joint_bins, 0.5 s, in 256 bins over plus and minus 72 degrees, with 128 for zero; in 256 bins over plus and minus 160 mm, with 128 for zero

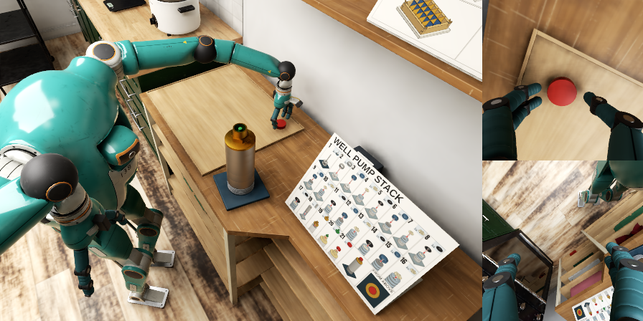R joints -14 104 61 126 -57 108 138, 254 -359 1135, 0 -1 -100, 0 100 -1, 126, tips 0 -75 146, 12 74 147, -12 74 147. L joints 86 52 -89 40 -75 73 -117, 614 403 839, 1 0 -100, -51 -86 0, 64, tips 0 41 146, 12 -40 146, -12 -40 146. Torso joints 469. Base. Camera 558 -613 1730, -7 66 -75, 99 10 -1

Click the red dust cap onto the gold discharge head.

128 128 128 128 128 128 128 255 128 128 128 128 128 128 128 128 128 126 126 128 125 128 127 127 125 128 125 128 128 131 128 128 131 128 128 128 128 128
